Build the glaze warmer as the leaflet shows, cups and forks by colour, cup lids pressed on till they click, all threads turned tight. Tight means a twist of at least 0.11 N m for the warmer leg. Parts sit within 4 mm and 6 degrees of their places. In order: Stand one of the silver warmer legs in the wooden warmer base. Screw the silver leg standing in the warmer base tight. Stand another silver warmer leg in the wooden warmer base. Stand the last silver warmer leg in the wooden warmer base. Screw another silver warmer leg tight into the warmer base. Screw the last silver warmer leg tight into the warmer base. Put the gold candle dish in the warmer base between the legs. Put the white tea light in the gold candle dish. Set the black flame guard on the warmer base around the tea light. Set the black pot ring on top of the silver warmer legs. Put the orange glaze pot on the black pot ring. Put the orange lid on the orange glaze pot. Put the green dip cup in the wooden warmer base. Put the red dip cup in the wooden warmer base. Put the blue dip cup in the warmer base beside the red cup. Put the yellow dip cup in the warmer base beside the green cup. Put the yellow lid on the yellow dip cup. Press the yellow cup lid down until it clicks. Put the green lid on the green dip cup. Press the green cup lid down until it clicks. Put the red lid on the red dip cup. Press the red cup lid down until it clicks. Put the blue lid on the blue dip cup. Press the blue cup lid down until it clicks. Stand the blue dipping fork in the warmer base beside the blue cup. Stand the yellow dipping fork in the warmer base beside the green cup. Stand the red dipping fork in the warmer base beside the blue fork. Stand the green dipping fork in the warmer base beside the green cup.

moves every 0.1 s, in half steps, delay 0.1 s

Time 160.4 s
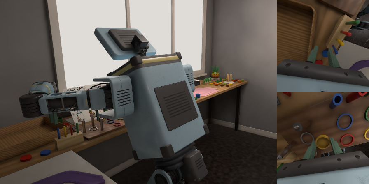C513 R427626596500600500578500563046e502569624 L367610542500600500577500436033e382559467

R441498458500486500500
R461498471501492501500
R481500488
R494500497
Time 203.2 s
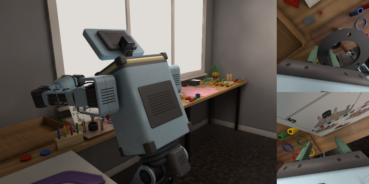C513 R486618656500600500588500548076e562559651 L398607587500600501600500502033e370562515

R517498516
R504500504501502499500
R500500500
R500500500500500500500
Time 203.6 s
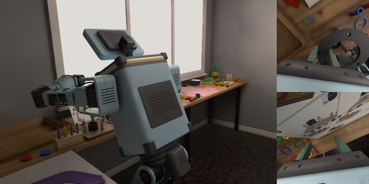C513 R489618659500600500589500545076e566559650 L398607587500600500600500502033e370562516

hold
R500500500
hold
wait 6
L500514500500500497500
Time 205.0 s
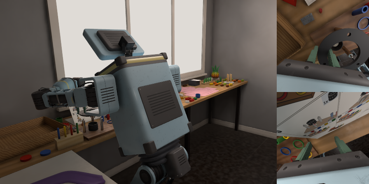C513 R489618659500600500589500545076e566559650 L397613587501600499600499502033e370565516

L500522500
L500516500500500497500
L500514500
L501516499
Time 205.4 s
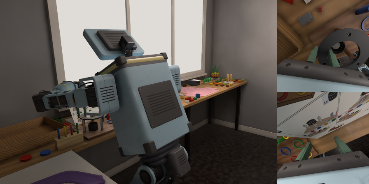C513 R489618659500600500589500545076e566559650 L397618587501600499600499502033e371568515

L501514499
L500508500
hold
hold
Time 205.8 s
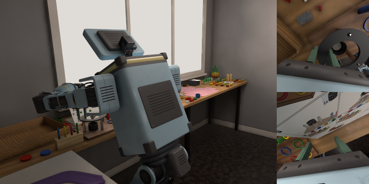C513 R489618659500600500589500545076e566559650 L397621587502600499600498502033e371570515

L501500501500500500510
L501500501500500500507
hold
hold
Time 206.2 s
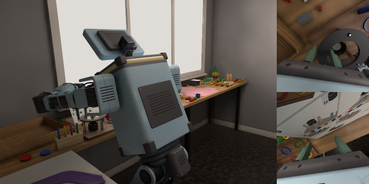C513 R489618659500600500589500545076e566559650 L398621587501600499600499502040e371570515

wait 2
R500486500 L500482500500498500500
R500472500 L501460496500496500500
R500458500 L505440483501486501500e491466492
R500452500 L511432471500476503500
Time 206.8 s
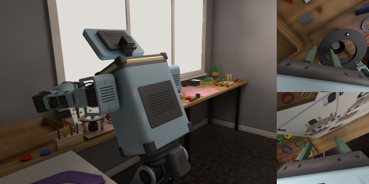C513 R489615659500600500589500545076e566558650 L398617587502600499600498504040e371568515

R500456500 L513434466500470503500
R500468500 L515444464500470500500
R500484500 L512456467500474500500
L509470476499482501500
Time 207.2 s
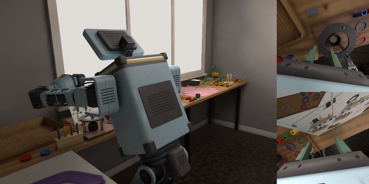C513 R489606659500600500589500545076e566556650 L401603580500600501597500524040e368561511

L505486489
L503496497499498499500
L500500500
hold
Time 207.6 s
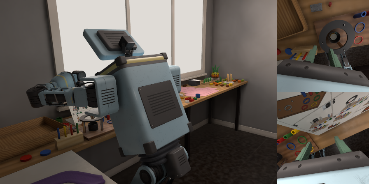C513 R489605659500600500589500545076e566556650 L402599577500600500595500532040e368560510

hold
B500499500
B500498500
B500496500
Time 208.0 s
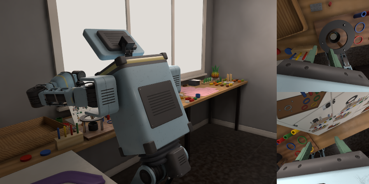C513 R489605659500600500589500545076e566556650 L402599577500600500595500533040e368560510

B500494500
B500493500
B500492500
B500490500
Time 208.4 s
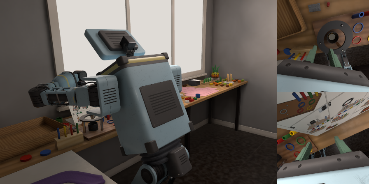C513 R491605661500600500589500545076e568556652 L404599579500600500595500532040e370560511

B500488500
B500487500
B500486500
B501484500
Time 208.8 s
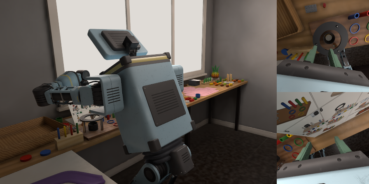C513 R495605665500600500589500545076e572556655 L408599583500600500595500532040e373560515

B501482501
B500481501
B500480500
B500479500
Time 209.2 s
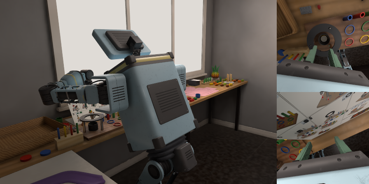C513 R501605671500600500589500546076e577556661 L413599588500600500595500533040e379560520

B500477500
B500476500
B500475500
B500473500
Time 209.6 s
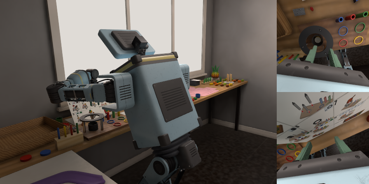C513 R508605678500600500589500546076e584556668 L421599595500600500595500533040e386560527

B500472501
B501471501
B501470500
B500469500
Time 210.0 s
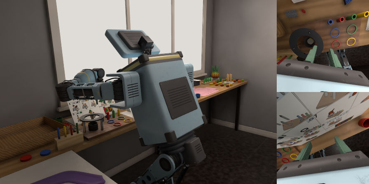C513 R517605686500600500589500546076e593556676 L430599604500600500594500533040e395560535

B500468500
B500467501
B500466501
B500466500
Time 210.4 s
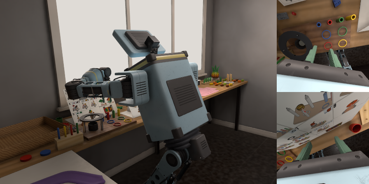C513 R527605696500600500589500546076e603556686 L440599613500600500594500533040e405560545

B501465500
B501464500
B500463501
B500462501
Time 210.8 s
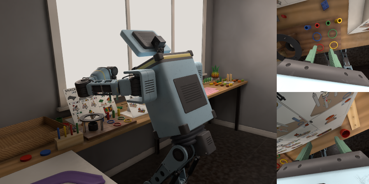C513 R538605707500600500589500546076e614556697 L451599624500600500594500533040e416560556

B500462500
B500461500
B500461500
B501461501
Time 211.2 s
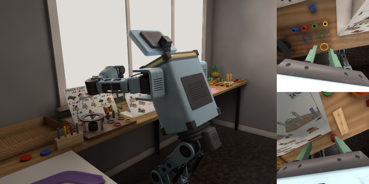C513 R550605719500600500589500546076e626556709 L463599636500600500594500533040e428560567

B501460501
B500459500
B500460500
B500460501
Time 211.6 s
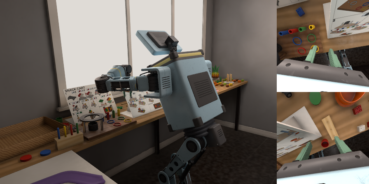C513 R563605731500600500589500546076e638556721 L476599648500600500594500533040e441560579

B500459501
B501459500
B501459500
B500460500
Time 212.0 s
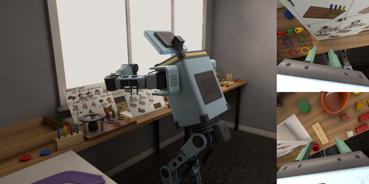C513 R575605744500600500589500546076e651556734 L489599661500600500594500533040e454560592

B500460501
B500460501
B500460500
B501460500
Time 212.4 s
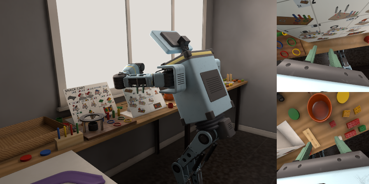C513 R588605756500600500589500546076e663556746 L501599673500600500594500534040e466560604

B501461501
B500461501
B500462500
B500462500
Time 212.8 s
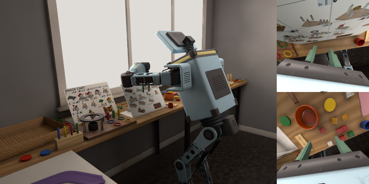C513 R600605768500600500588500547076e675556759 L513599685500600500594500534040e479560616

B500463500
B501463501
B501464501
B500465500
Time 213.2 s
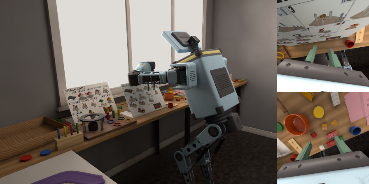C513 R611605780500600500588500547076e687556770 L525599696500600500594500534040e491560627

B500466500
B500467500
B500468501
B500468501
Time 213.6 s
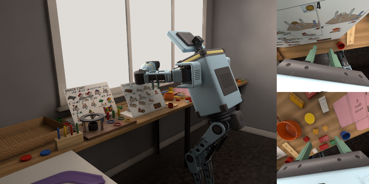C513 R622605790500600500588500547076e698556781 L536599707500600500594500534040e501560638

B501469500
B501471500
B500472500
B500473500
